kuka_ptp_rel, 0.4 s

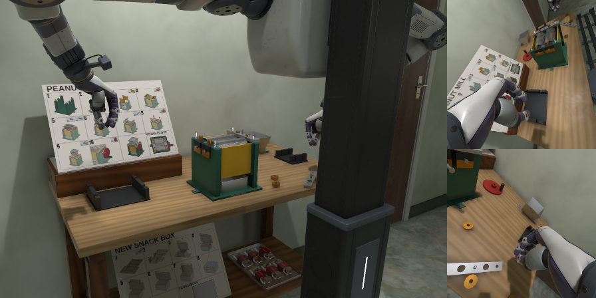R joints -15 82 -38 118 2 -27 76, 354 -372 908, 0 1 -100, 99 15 0, 0, tips 15 42 124, 24 51 125, 6 51 125, -10 41 60, -21 40 54. L joints 74 92 -98 110 114 -40 -55, 407 389 1049, 0 0 -100, -57 82 0, 17, tips 15 -31 124, 24 -63 126, 7 -63 125, -10 -40 66, -21 -39 60. Torso joints 876. Base. Camera -586 644 1261, 81 -52 -28, -54 -84 1

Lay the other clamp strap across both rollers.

R: PTP_REL {A1 -0.21, A2 0.17, A3 -0.03, A4 -0.41, A5 -0.01, A6 -0.26, A7 0.81}
R: SET_thumb({thumb_x -0.1, thumb_y -0.9, thumb_z -0.8})
L: PTP_REL {A1 0.01, A2 0.04, A3 0.02, A4 0.14, A5 -0.15, A6 0.02, A7 0.17}
L: GRIP(16.7)
